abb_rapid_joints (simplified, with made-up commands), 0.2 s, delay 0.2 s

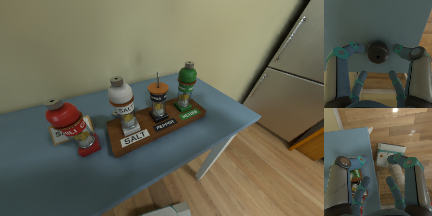R joints 77 110 -69 131 -71 85 76, 295 -414 1124, -1 0 -100, -80 59 1, 49, tips 0 -31 123, 32 0 123, 0 32 123, -32 0 123. L joints 48 102 -96 133 -118 47 -66, 219 447 880, 0 1 -100, -47 -88 -1, 67, tips 0 40 123, 40 0 123, 0 -40 123, -40 0 123. Torso joints 526. Base. Head -13 42. Camera 157 -19 1126, 73 -16 -67, -22 -98 0
T_ROB_R: MoveAbsJ [77.4,109.6,-69.4,131.4,-70.9,84.8,75.9], v10, fine, tool0;
T_ROB_R: g_MoveTo 49.4;
T_ROB_R: Set_thumb [0.0,-31.3,122.8];
T_ROB_R: Set_index [31.5,0.0,123.2];
T_ROB_R: Set_middle [0.0,31.5,123.2];
T_ROB_R: Set_ring [-31.5,0.0,123.2];
T_ROB_L: MoveAbsJ [48.4,102.0,-95.6,133.5,-117.5,46.5,-65.5], v10, fine, tool0;
T_ROB_L: g_MoveTo 66.9;
T_ROB_L: Set_thumb [0.0,40.2,123.1];
T_ROB_L: Set_index [40.2,0.0,122.9];
T_ROB_L: Set_middle [0.0,-40.1,122.8];
T_ROB_L: Set_ring [-40.1,0.0,123.4];
Set_torso [525.5];
Set_base [0.0,0.0,0.0];
Set_head [-12.7,41.9];

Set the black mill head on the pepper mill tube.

T_ROB_R: MoveAbsJ [77.3,109.6,-69.5,131.4,-70.9,84.7,75.8], v10, fine, tool0;
T_ROB_R: g_MoveTo 49.8;
T_ROB_R: Set_thumb [0.0,-31.4,122.9];
T_ROB_R: Set_index [31.8,0.0,123.3];
T_ROB_R: Set_middle [0.0,31.8,123.3];
T_ROB_R: Set_ring [-31.8,0.0,123.3];
T_ROB_L: MoveAbsJ [48.6,96.4,-100.8,128.9,-123.4,43.3,-61.2], v150, fine, tool0;
T_ROB_L: g_MoveTo 67.2;
T_ROB_L: Set_thumb [0.0,40.4,123.2];
T_ROB_L: Set_index [40.6,0.0,122.7];
T_ROB_L: Set_middle [0.0,-39.7,123.1];
T_ROB_L: Set_ring [-40.2,0.0,123.4];
Set_base [0.1,0.0,0.0];
Set_head [-12.7,41.8];
